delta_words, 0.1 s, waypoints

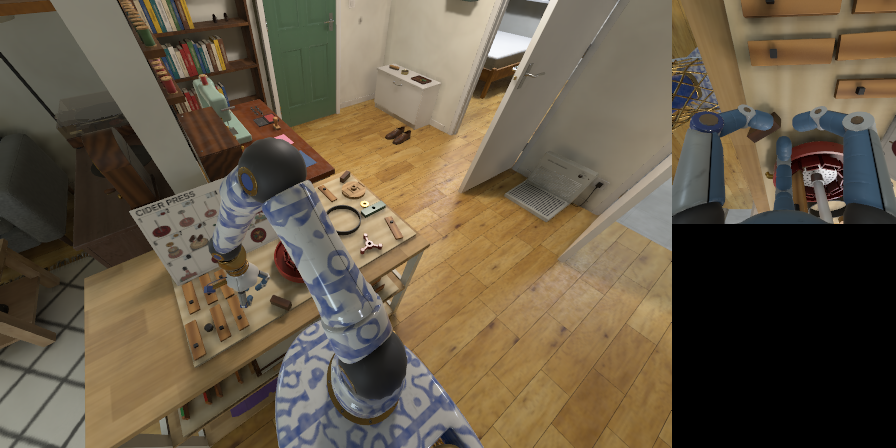R -266 746 360, 1 100 0, -3 0 100, 25, tips 0 -22 132, 17 9 132, -17 10 132. Base. Camera 853, 0 76 66, 100 0 0

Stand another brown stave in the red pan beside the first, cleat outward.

R left 42 down 41 near 39 tipaway 0 open 1t500501501i502501501m499500501 B500500500
